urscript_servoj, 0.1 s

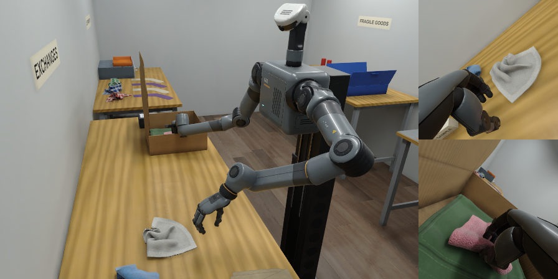R joints 6 24 18 61 -35 -60 88, 434 -686 60, 2 -29 -96, 1 -96 29, 18, tips 17 33 123, 25 68 124, 6 67 125, -14 63 121. L joints 13 81 -59 125 8 -46 83, 459 276 124, 0 0 -100, -100 -2 0, 40, tips 17 -19 124, 26 -75 124, 6 -75 124, -15 -75 121. Torso joints 791. Base. Camera 690 1153 860, -23 -88 -41, -97 25 1
servoj([0.0974, 0.4153, 0.3077, 1.0724, -0.6105, -1.0512, 1.5284]) # right
rq_move(207) # right
set_thumb([0.017, 0.033, 0.123]) # right
set_index([0.025, 0.068, 0.124]) # right
set_middle([0.006, 0.067, 0.125]) # right
set_ring([-0.014, 0.063, 0.121]) # right
servoj([0.2227, 1.4085, -1.0315, 2.1766, 0.1360, -0.8048, 1.4570]) # left
rq_move(150) # left
set_thumb([0.017, -0.019, 0.124]) # left
set_index([0.026, -0.075, 0.124]) # left
set_middle([0.006, -0.075, 0.124]) # left
set_ring([-0.015, -0.075, 0.121]) # left
set_torso([0.791])
set_base([0.000, 0.000, 0.0000])

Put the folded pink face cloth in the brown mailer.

servoj([0.0793, 0.3993, 0.3397, 1.1718, -0.5349, -1.1030, 1.4220]) # right
rq_move(206) # right
set_thumb([0.017, 0.032, 0.123]) # right
set_middle([0.006, 0.066, 0.124]) # right
set_ring([-0.014, 0.062, 0.121]) # right
servoj([0.2219, 1.4093, -1.0312, 2.1775, 0.1350, -0.8046, 1.4579]) # left
set_thumb([0.017, -0.018, 0.124]) # left
set_base([0.000, 0.000, -0.0004])
